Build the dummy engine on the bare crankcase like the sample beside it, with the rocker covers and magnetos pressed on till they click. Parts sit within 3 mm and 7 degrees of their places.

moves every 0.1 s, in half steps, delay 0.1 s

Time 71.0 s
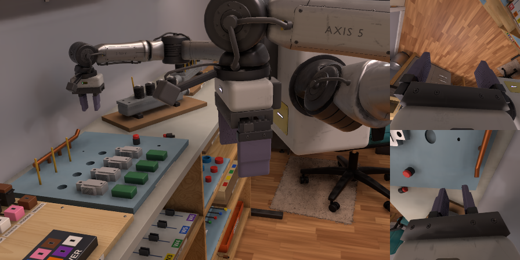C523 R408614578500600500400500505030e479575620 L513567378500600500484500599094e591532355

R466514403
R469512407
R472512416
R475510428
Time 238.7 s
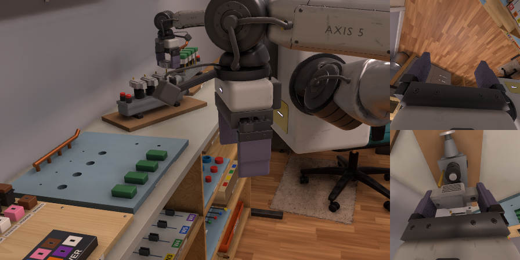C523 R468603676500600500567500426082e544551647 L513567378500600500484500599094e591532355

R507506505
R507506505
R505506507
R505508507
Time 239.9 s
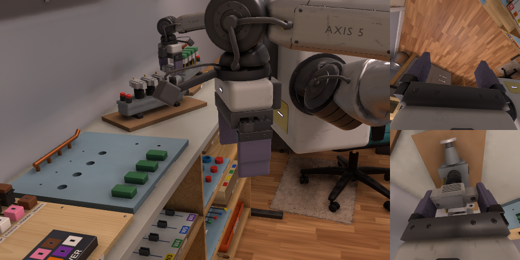C523 R470609679500600500567500426082e544551647 L513567378500600500484500599094e591532355

R500512500e500510502
R500510500
R500510500
R500510500
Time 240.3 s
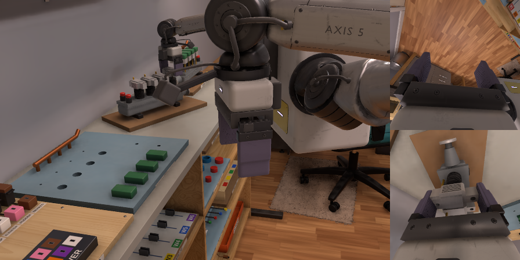C523 R470612679500600500567500426082e544552647 L513567378500600500484500599094e591532355

R500512500
R500512500
R500510500
R500510500
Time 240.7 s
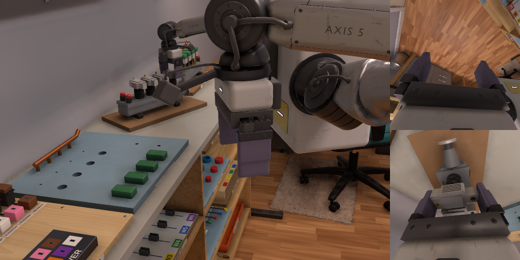C523 R470614679500600500567500426082e544553647 L513567378500600500484500599094e591532355

R500508500
hold
hold
R500500500
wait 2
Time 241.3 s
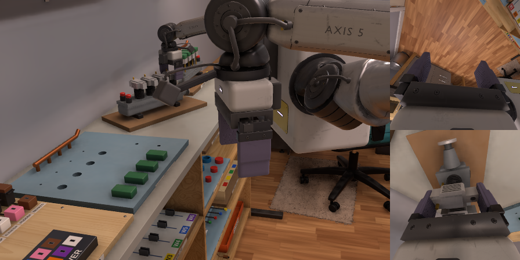C523 R470616679500600500567500426082e544553647 L513567378500600500484500599094e591532355

hold
R500500500500500500512
hold
hold
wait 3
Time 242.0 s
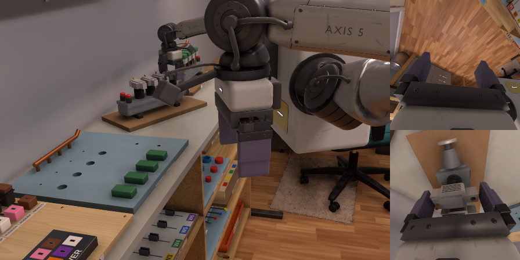C523 R470616679500600500567500426094e544553647 L513567378500600500484500599094e591532355

R500496500
R500486500
R500470500500498500460
R500452500502498500460
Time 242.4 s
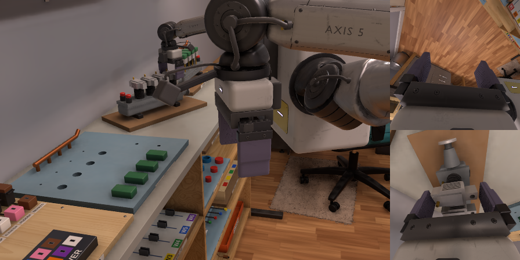C523 R470613679500600500568500426094e544553647 L513567378500600500484500599094e591532355

R491448489502496502460
R473462460502492502500
R454480432504490502460
R444494416503490504460
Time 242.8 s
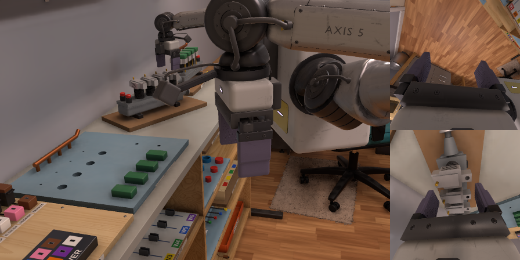C523 R466604673499600502571502429073e545551647 L513567378500600500484500599094e591532355

R440500412503490504466
R441500410503490504500
R441502410501490504500
R441506410501490504500
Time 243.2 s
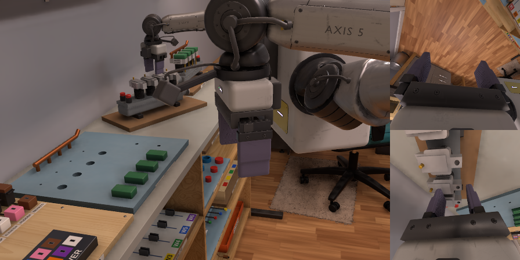C523 R453604653495600505576507435041e538554647 L513567378500600500484500599094e591532355

R441508410503490504500
R441512410503490504500
R440514412501490504500
R440518412501490504500
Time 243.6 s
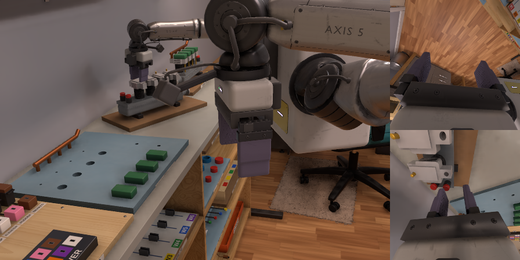C523 R439606631491599506581511442034e523567645 L513567378500600500484500599094e591532355

R440520412503490504500
R442522412503490504500e427546471
R442522412501490504500e430538467
R442524412501490504500
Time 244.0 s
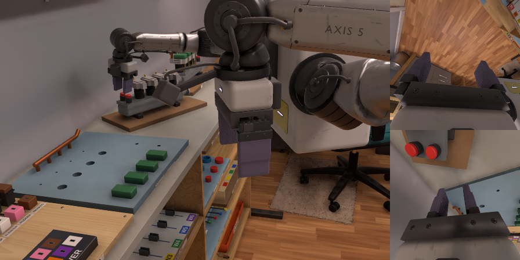C523 R428610614488599508584514448034e511575640 L513567378500600500484500599094e591532355

R442524412503490504500
R442524412503490504500
R442524414501490506500
R442524414501490506500
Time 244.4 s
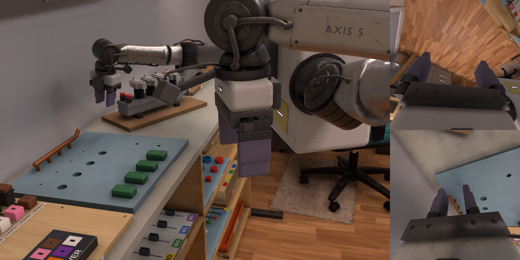C523 R413616592483598508588519455034e491586628 L513567378500600500484500599094e591532355

R442524412503490504500
R440524412503490504500
R442524412501490506500
R442524412501490506500
